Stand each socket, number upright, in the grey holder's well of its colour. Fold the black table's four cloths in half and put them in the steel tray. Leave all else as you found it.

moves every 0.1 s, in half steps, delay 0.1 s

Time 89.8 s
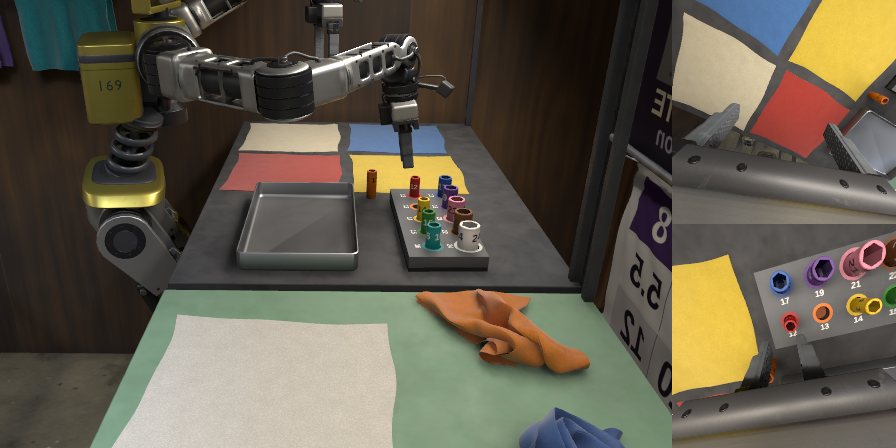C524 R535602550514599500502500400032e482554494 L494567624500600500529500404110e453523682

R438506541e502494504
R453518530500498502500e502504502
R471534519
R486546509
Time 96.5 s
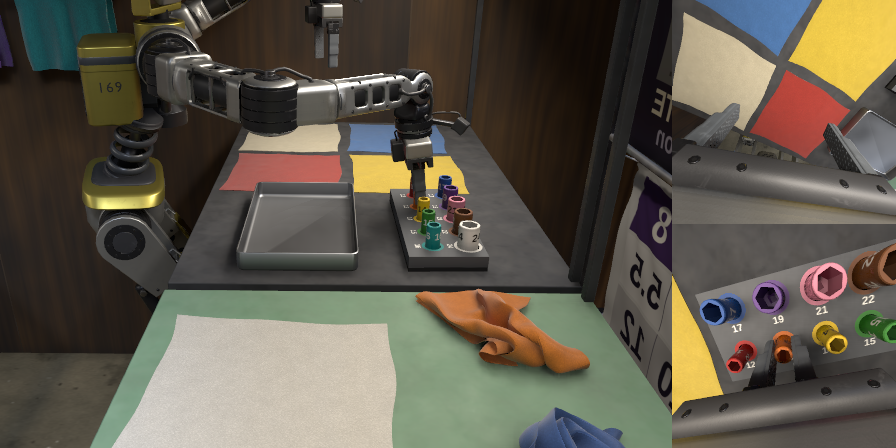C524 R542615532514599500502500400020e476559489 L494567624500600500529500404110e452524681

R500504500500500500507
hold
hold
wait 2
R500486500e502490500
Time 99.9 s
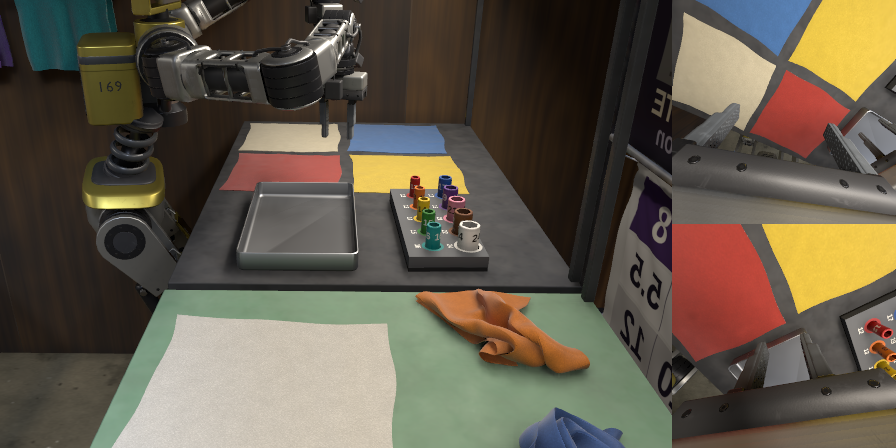C524 R501595568501600500598500479042e485550498 L494567624500600500529500404110e452524682

R494500506500494500500
R498500502500498500500
hold
R500500500
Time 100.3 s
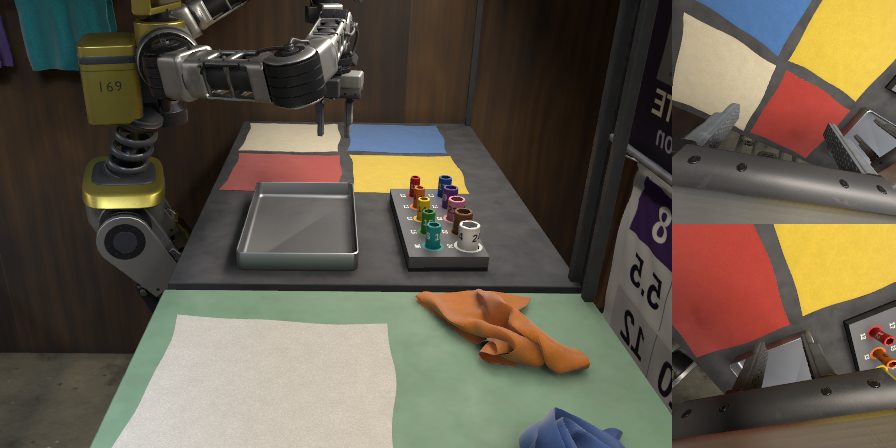C524 R500595569500600500599500484045e485550499 L494567624500600500529500404110e452524682

hold
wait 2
B500500496
B500500483
B500500466
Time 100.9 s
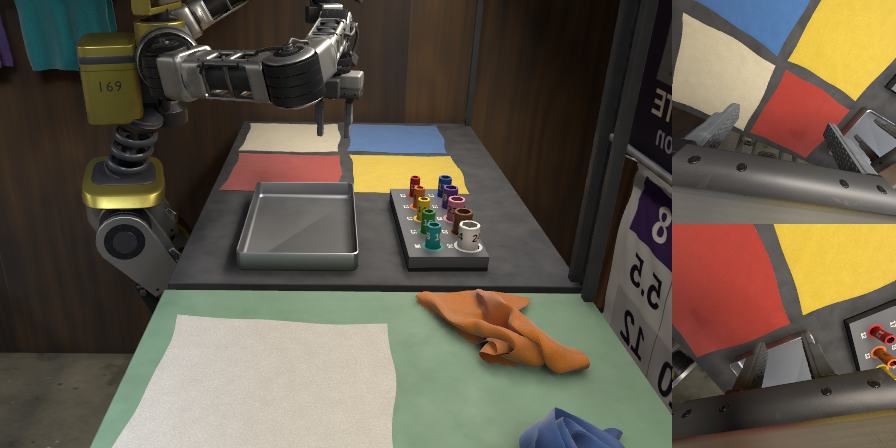C524 R499595569500600500598500483045e485550499 L494567623500600500528500404110e453524681

R500500496 L500500496 B500500451
B500500441
B500500437
B500500439
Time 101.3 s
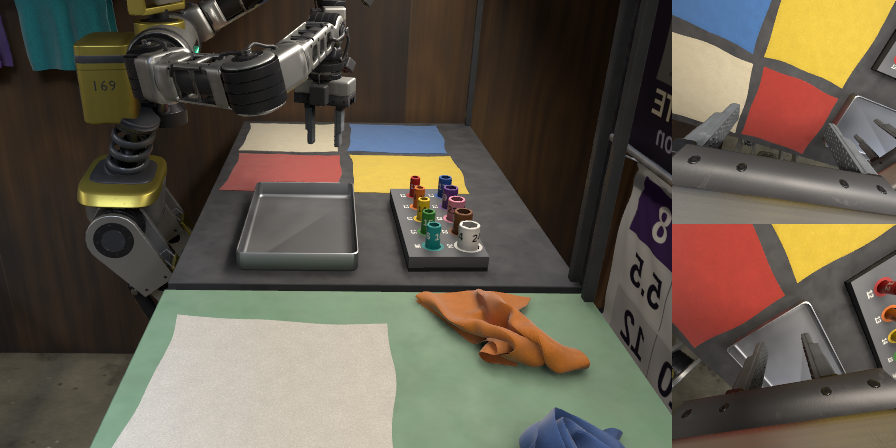C524 R494595552500600500594500467045e471550488 L498567607500600500512500401110e465524673

B500500447
B500500459
B500500476
R500500502
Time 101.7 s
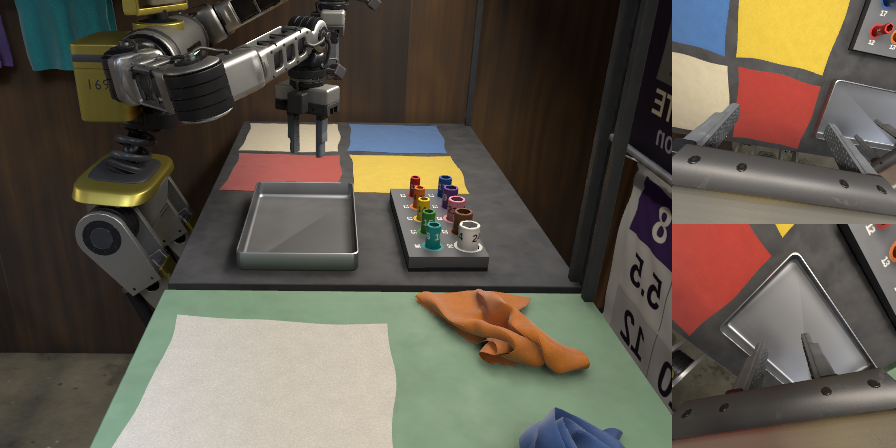C524 R487595538500600500589500454045e453550477 L498567592500600500497500400110e477524661

L502500504
hold
L500500500
hold
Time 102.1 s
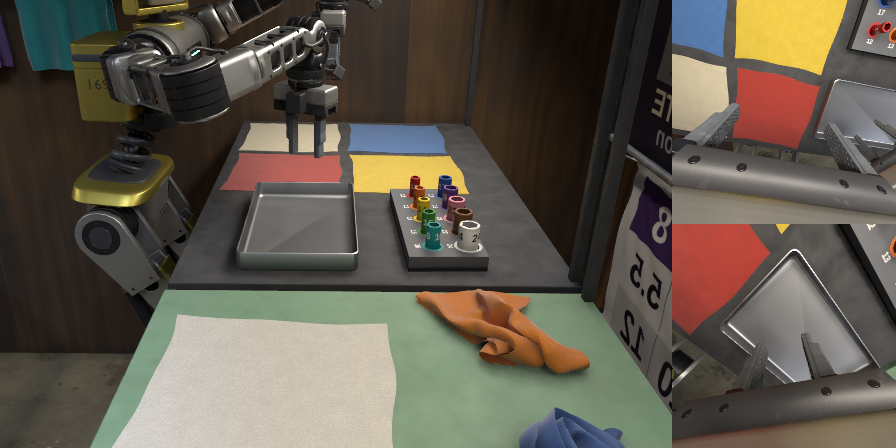C524 R487595538500600500588500453045e451550477 L499567592500600500497500400110e478524660

hold
hold
R498502504500498500500 L496504502500494500500
R495504510500496500500 L494510506500488500494
R491504518500494500500 L491514510500484500500
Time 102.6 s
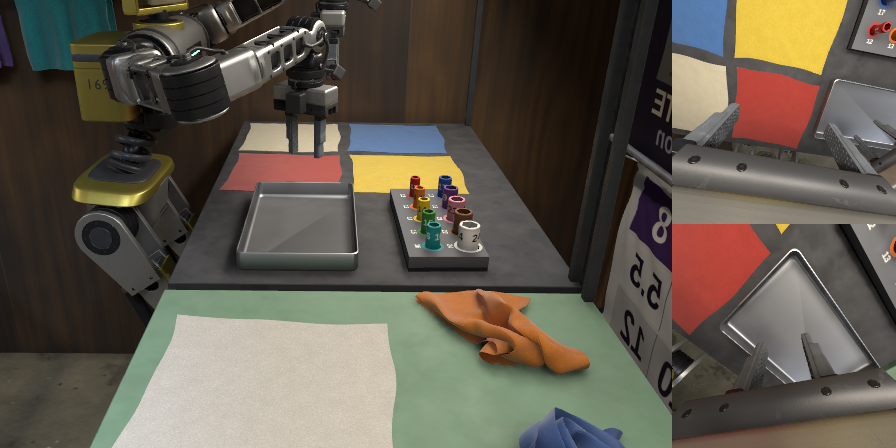C524 R487595539500600500589500454045e451550477 L498568592500600500499500400110e477524660

R491506522500492500500 L487518513500478500488
R487508527500488500500 L483524517500470500500
R486510531500488500500 L481528521500466500495
R484510535500488500500 L479530521500464500500
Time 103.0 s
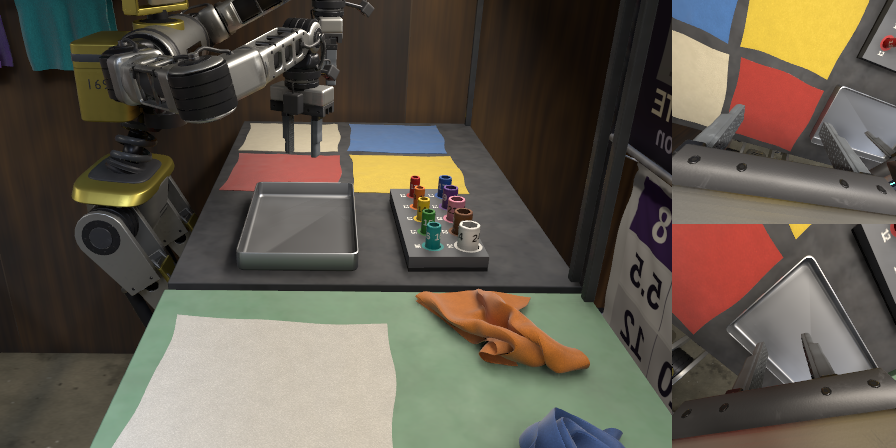C524 R485596543500600500591500460045e454551479 L495572595500600500516500401098e477524664

R484512535500486500500 L479530521500464500494
R484512535500486500500 L479530519500464500500
R484510535500486500500 L479530519500464500494
R484510535500486500500 L479530521500464502500e491498522
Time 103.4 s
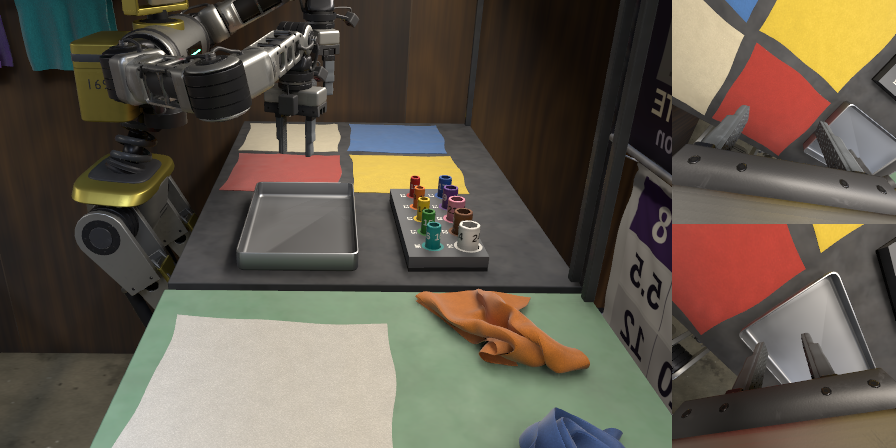C524 R481599551500600500595500469045e459551483 L491579599500600500542500409087e476525670

R486510533500488500500 L479528521500464502494
R486510533500488500500 L479528519500466500500
R484510535500486500500 L479530519500466500494
R484510535500486500500 L479530521500464500500
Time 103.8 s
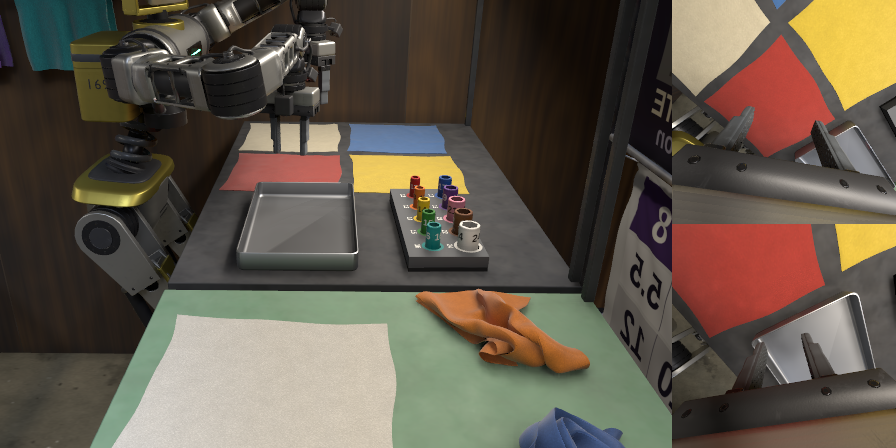C524 R477601559500600500598500479045e464552488 L486585604500600500565500424075e474525675

R486510533502488500500 L481530521500464500494
R486512531502488500500 L481530521500464500500
R487516529500486500500e519502527 L479528519500464500494
R489518525500486500500e515500521 L479528521500464500500
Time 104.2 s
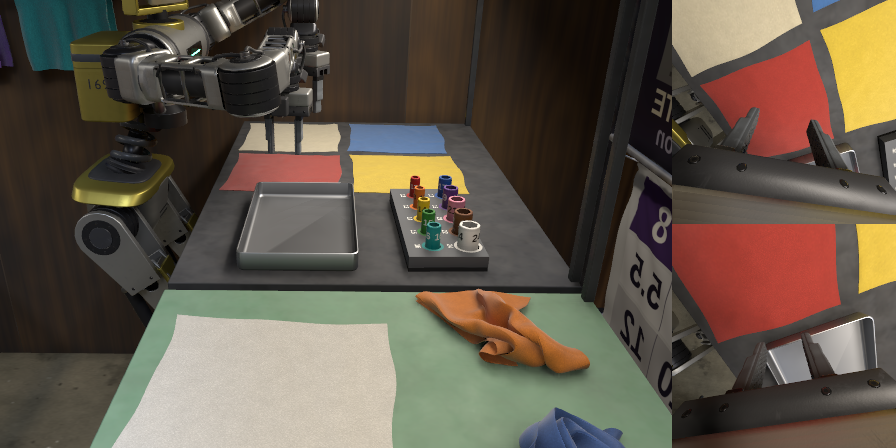C524 R474603566500600500599500489045e469553494 L481592608500600500584500445063e473526679

R489522521500488500500 L479530521500464500495e489500517
R493524516 L479530519500464500500e491500514
R495526514 L479530519500464500494e495504514
R496530510 L481534519500464500500e497506512
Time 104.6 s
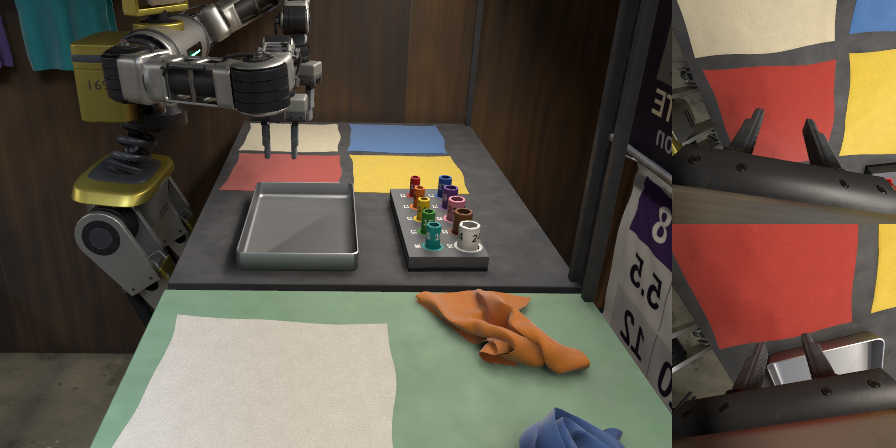C524 R472608571500600500600500497045e472554499 L477599613500600500596500471052e471527683

R496534506 L483536519500466500500
R498534502 L487544515500476500500
R500532500 L490554508500486500500
R500530500 L494556504
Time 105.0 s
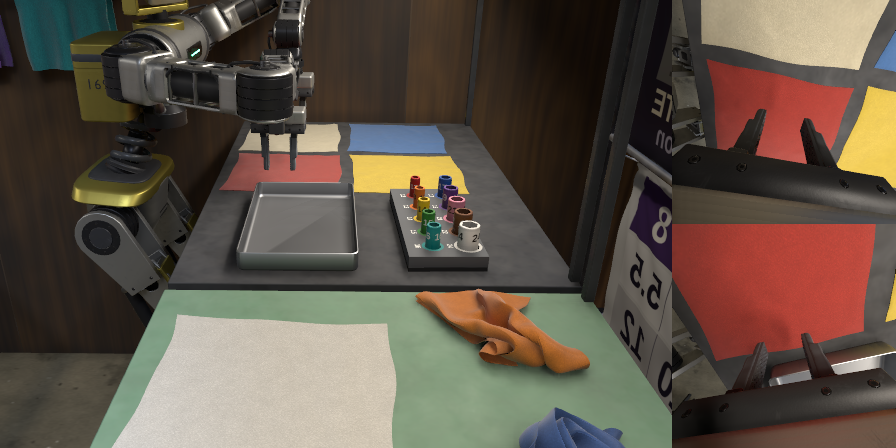C524 R471615572500600500600500497045e473558500 L473607617500600500600500494046e470529685

R500526500 L498554502500498500497
R500520500 L500546500500500500497
R500514500 L500536500e511516487
R500510500 L500524500e507510490
